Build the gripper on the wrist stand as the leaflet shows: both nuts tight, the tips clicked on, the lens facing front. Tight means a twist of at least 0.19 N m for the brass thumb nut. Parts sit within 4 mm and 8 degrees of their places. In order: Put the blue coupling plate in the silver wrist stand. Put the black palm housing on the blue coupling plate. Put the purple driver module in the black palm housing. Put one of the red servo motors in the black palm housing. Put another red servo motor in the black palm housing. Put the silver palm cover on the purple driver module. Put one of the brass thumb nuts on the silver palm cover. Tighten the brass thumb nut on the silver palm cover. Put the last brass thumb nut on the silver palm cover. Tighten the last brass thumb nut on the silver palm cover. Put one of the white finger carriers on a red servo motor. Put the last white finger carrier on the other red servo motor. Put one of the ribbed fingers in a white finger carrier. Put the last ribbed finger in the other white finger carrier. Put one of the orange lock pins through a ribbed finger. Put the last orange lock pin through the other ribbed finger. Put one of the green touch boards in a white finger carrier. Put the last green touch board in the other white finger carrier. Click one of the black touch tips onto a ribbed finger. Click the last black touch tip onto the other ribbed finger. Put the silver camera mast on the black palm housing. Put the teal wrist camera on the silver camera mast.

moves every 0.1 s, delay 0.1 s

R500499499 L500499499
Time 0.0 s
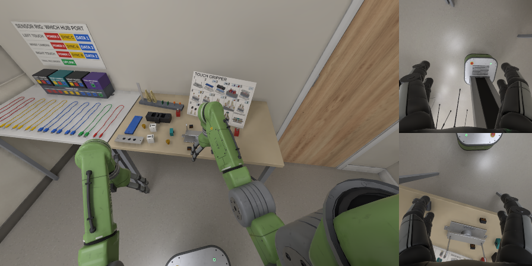C548 R513650353500600500402500479126t518426647i518574647m482574647r482426647e537607282 L430650308500600500598500521126t518574647i518426647m482426647r482574647e449614238

R500497499 L500497499
R501491499e500491500 L501491499e500492500
R501483499e500484500 L501483499e500484500
R500476499e500479501 L500476499e500479501
R500475498e500477501 L500475498e499479502
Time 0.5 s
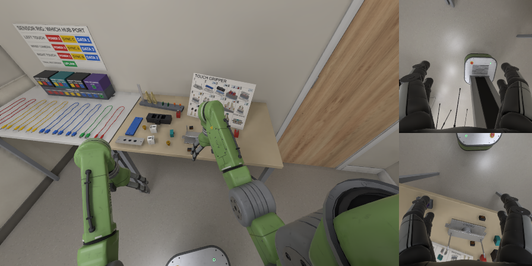C548 R513649353500600500402500479126t518426647i518574647m482574647r482426647e537608282 L430649308500600500598500521126t518574647i518426647m482426647r482574647e449615238

R500477499e500478501 L501477499e500479501
R500478499e500479501 L501478499e500479501
R501479499e500479501 L500479499e500479501
R501479499e500479500 L500479499e500479500
R500484499e500482500 L501483499e500481499
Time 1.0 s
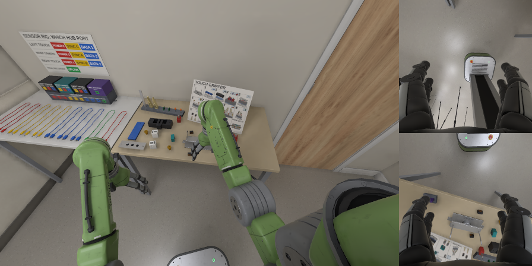C548 R513649353500600500402500479126t518426647i518574647m482574647r482426647e537607282 L430649308500600500598500521126t518574647i518426647m482426647r482574647e449615239

R500491499e500489500 L501491499e500488500
hold
hold
hold
hold
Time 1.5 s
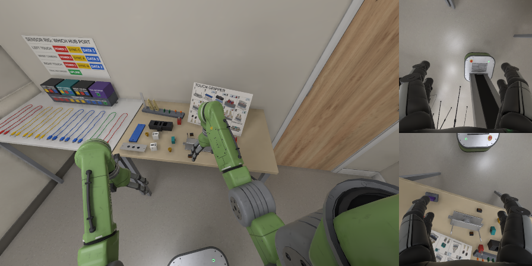C548 R513650353500600500402500479126t518426647i518574647m482574647r482426647e537607282 L430650308500600500598500521126t518574647i518426647m482426647r482574647e449614238

R510494499
R521491499500501500500e507501499
R536494500500502500500e511506499
R548498501500502500500e515504497
R553501501500502500500e516502496
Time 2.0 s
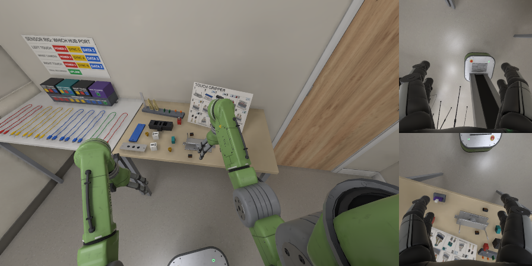C548 R524647353500600500402500481126t518426647i518574647m482574647r482426647e540607282 L430649308500600500598500521126t518574647i518426647m482426647r482574647e449613238

R554502501500502499500e516505498 Le500499501
R554503501500502499500
R553504501500503499500
R553504501
R553504501500502499500
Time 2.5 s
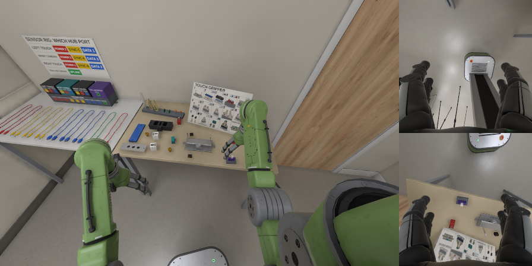C548 R553649354500600500401499485126t518426647i518574647m482574647r482426647e549609280 L430650308500600500598500521126t518574647i518426647m482426647r482574647e449614238

R551504501500502499500
R547504501500502499500 L500499499
R538503501501502499500
R529503500e510498503
R520506499501501499500
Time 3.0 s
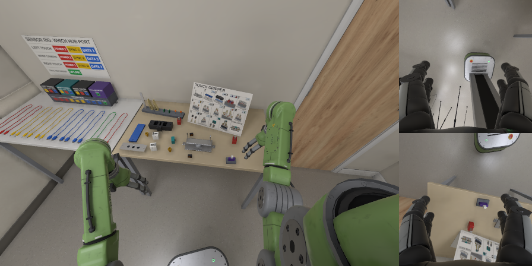C548 R577652355500600500401500489126t518426647i518574647m482574647r482426647e557610283 L430649308500600500598500521126t518574647i518426647m482426647r482574647e449614238

R513508499
R506506499
hold
hold
R499498499500500500500
hold
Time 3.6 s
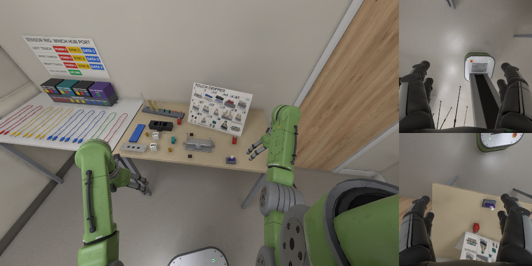C548 R583655355500600500401500489126t518426647i518574647m482574647r482426647e559611284 L430650308500600500598500521126t518574647i518426647m482426647r482574647e449614238

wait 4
R499499498
hold
hold
R500499498
hold
B502500498
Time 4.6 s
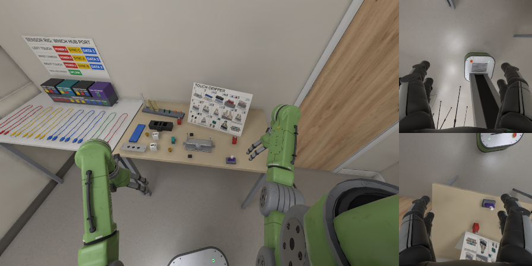C548 R582655355500600500401500489126t518426647i518574647m482574647r482426647e559611284 L430650308500600500598500521126t518574647i518426647m482426647r482574647e449614238

B508501494
B517502488
B527503481
B535503475
B542504470
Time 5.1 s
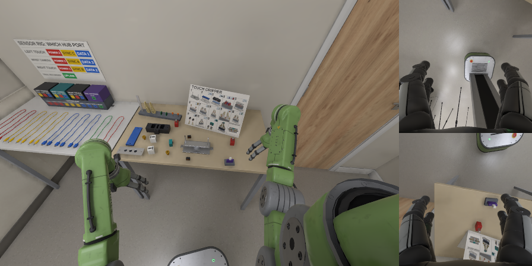C548 R582654356500600501401500489126t518426647i518574647m482574647r482426647e558611286 L429650309500600501598500521126t518574647i518426647m482426647r482574647e448614241

B547504467
B551505463
B554505461
B555504460
B554504461
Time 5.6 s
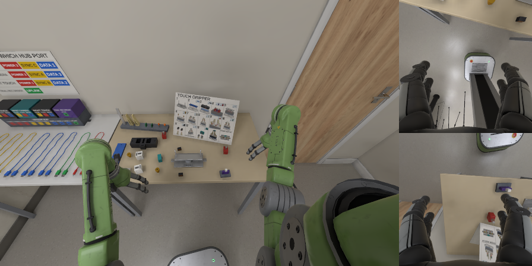C548 R582655355500600500401500489126t518426647i518574647m482574647r482426647e559611284 L430650308500600500598500521126t518574647i518426647m482426647r482574647e449614239

B552504462
B549504465
B544504469
B537504473
B529503478
